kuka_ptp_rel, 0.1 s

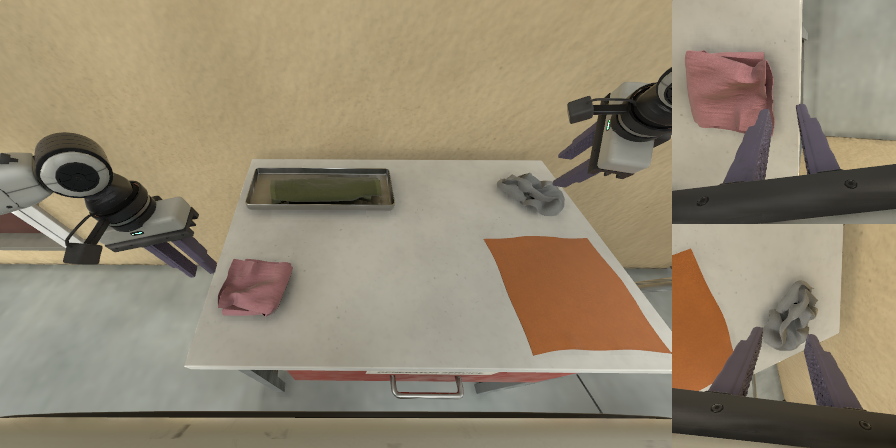R joints 110 70 -111 100 70 -71 -36, 555 -462 989, 44 -24 -87, 82 -29 50, 50. L joints 80 69 -90 118 88 -76 -124, 389 267 877, 1 -16 -99, -13 98 -16, 30. Torso joints 367. Base. Head 0 52. Camera 145 0 1329, 62 0 -79, 0 -100 0

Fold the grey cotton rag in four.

R: PTP_REL {A1 -0.33, A2 0.40, A3 -0.02, A4 -0.49, A5 -0.07, A6 0.55, A7 -0.71}
L: PTP_REL {A1 0.56, A2 0.53, A3 0.65, A4 -0.07, A5 1.31, A6 0.04, A7 2.48}
L: GRIP(34.9)
